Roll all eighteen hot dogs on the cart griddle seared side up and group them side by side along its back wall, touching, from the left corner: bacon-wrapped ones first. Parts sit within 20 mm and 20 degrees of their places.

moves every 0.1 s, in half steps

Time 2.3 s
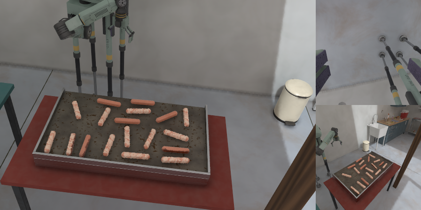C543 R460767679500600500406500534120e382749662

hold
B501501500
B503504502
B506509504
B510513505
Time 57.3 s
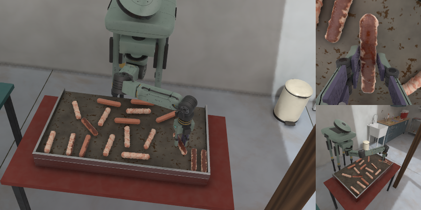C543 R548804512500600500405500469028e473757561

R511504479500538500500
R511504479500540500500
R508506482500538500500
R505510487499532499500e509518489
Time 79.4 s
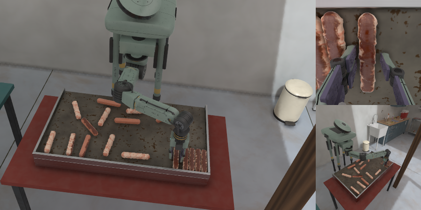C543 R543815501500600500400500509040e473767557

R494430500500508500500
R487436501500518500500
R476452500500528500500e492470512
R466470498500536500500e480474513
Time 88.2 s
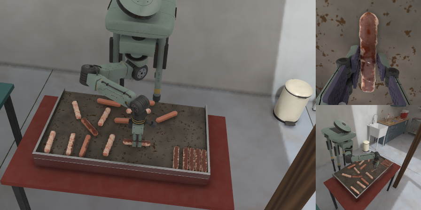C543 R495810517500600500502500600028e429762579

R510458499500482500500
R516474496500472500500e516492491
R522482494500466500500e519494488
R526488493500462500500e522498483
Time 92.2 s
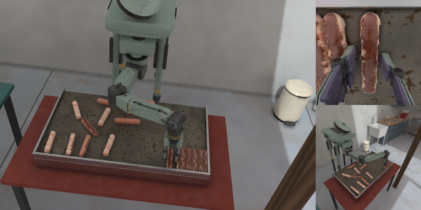C543 R537817501500600499400501508040e466774556

R497500500
R494496500501500501500
R494470500
R496442501500500500460e508466506
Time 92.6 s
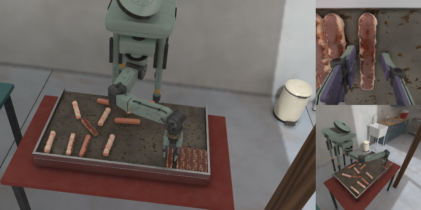C543 R536813501500600500400500508040e467773556

R490428509e499458511
R477434519500502500500e484464515
R455452531e455476519
R437468544500504500500e431484525
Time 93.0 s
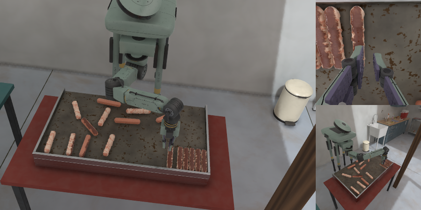C543 R529801506500600500400500509011e463766559

R421480556500506500500e412490534
R411486563501506501500e402498544
R406490567503506500500e402500549
R405494568e404502555
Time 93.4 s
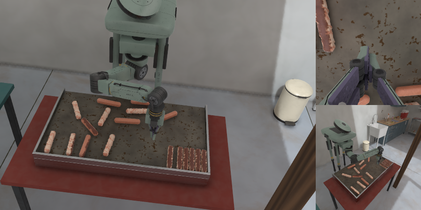C543 R511798519500600499401500514000e443765568

R408496565503504500500e411498563
R408498565501506501500e414480578
R406498567501506501500e418480586
R405500568503504500500e421496586
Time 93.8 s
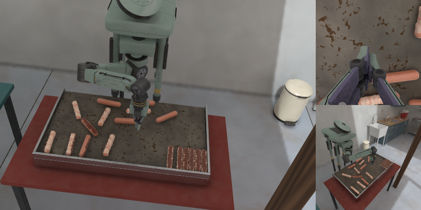C543 R494798531500600499401500517000e425762583

R406502567503504500500
R405502565503506500500e431514588
R406502567e439494605
R408504565503504500500e447490611
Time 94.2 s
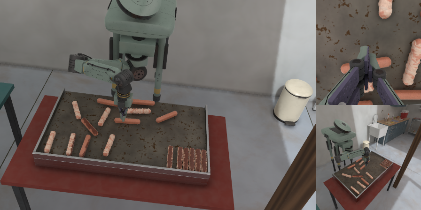C543 R472798546500600499402500520000e410763603

R408504565501506501500e453504608
R409504564500506500500e464498614
R418506559500504500500e473500606
R428506552503504500500e479510587
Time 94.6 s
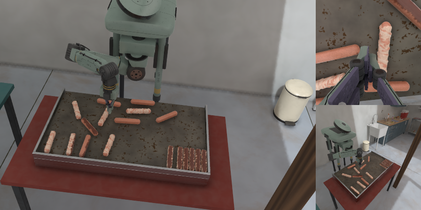C543 R455799559500600499403500524000e402763626

R447510537503504500500e486516559
R462512524501504501500e494502546
R481508512e500492527
Re501494510
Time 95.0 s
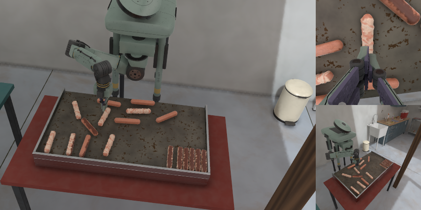C543 R448801564500600500403500526000e400764637

hold
hold
R506512503499500493500
R511526506498500486500
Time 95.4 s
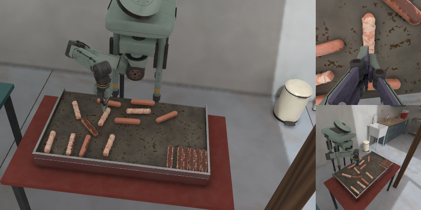C543 R449802564503600499403503526000e400765637

R512534508497500481500
R512534508495500483500
R511530506495498486500
R508526506496498487500e492534521
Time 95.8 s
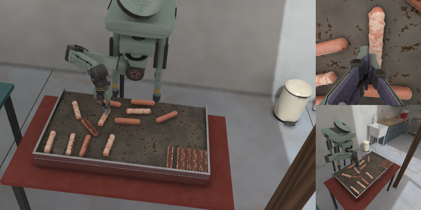C543 R451809565514599496404515525000e397775641

R506524503
R501522501
R497514500
R489506502
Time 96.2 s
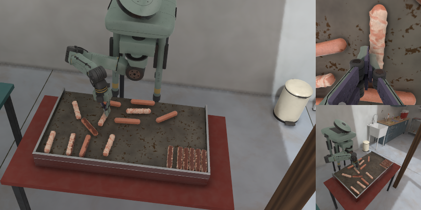C543 R451812566517598496405517524000e397778643

R471506507
R453506513
R447508513e500512538
R451510512e504494540
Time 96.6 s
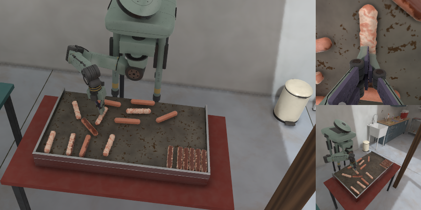C543 R443812568517598496405518524000e396781648

R471498507e506478530
R493486501e506468513
R522486494e505470493
R540496490e502478479
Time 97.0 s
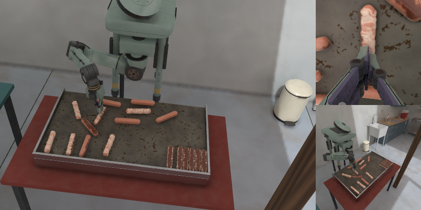C543 R443811568517599496405517524000e398775651

R533508492
R513514496
R497512500
R489504502
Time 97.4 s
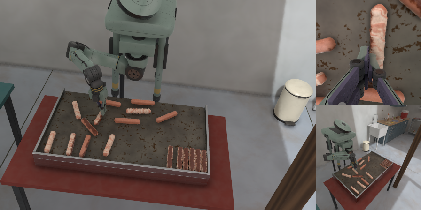C543 R446812567517599496405517524000e397775648

R471504507
R453506513
R447508513
R451510512e502512528
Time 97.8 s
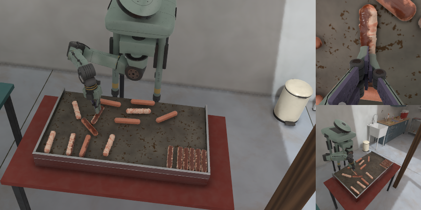C543 R437812570517598496405517524000e397778653

R471500507
R490484504501500501540
R506476500502500509540
R514476501503500519540
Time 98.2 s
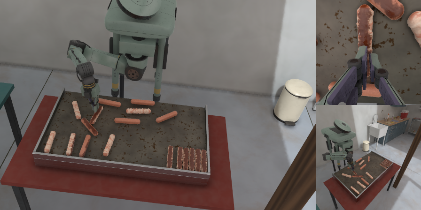C543 R436809570513599497404513525007e398776654

R518480502506500524539
R518482502506500522500
R511488501504500513500
hold
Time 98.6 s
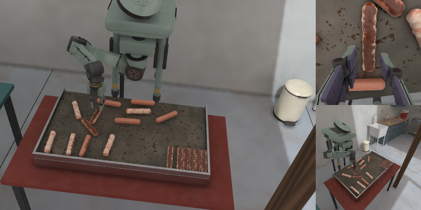C543 R439806570500600500403500525041e400767650

hold
R500500500500500500500
R500502497
R497516494
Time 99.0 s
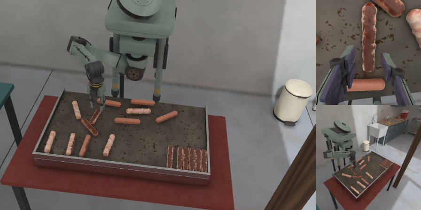C543 R438806570500600500403500525042e400767649

R498532491e497508497
R497542494
R499542499501500501484
R500534500
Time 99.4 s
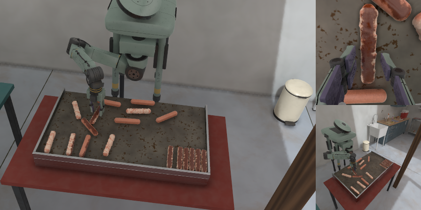C543 R438815569500600501403500525039e399769649

R501524499
R500514500
hold
hold
R500474500500500500497
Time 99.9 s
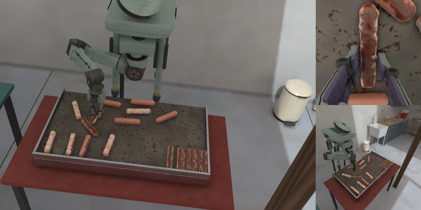C543 R438816569500600500403500525028e399771649

R501446499e507472499
R510436493e509464489
R523452484500498500500e508468473
R540470469500496500500e508472455
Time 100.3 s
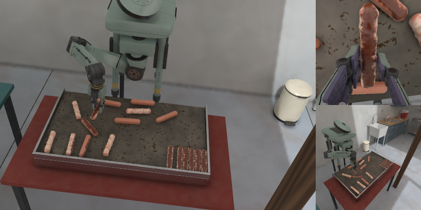C543 R440806568500600500403500524028e400765646

R557478456500496500500e510470437
R575484445500496500500e516468417
R583488440500496500500e524466408
R586492437500494500500e530468405
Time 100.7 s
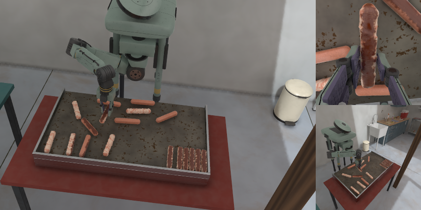C543 R454803557499600501402499522028e404758630

R589492437499494499500e529490395
R588494436499496499500e529510389
R588496436499496499500
R586498437500496500500
